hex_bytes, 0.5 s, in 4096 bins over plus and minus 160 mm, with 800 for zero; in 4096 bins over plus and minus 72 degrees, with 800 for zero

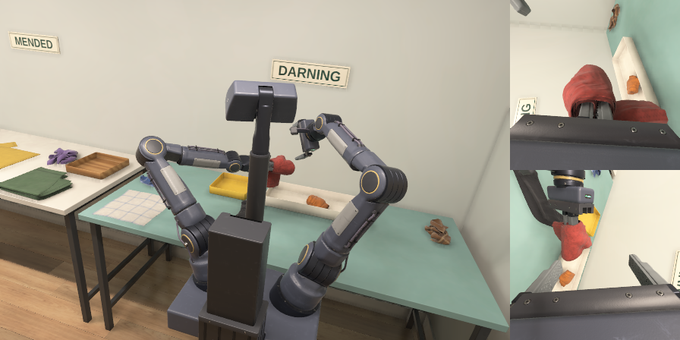R 191 391 1204, -33 57 75, -23 -82 53, 110. L 147 526 1271, 90 21 39, -21 98 -4, 4. Base. Camera 861, 3 40 92, 100 -8 0

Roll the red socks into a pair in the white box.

8008008008008008000007FE80C7FA7F9804B58F6D800800800
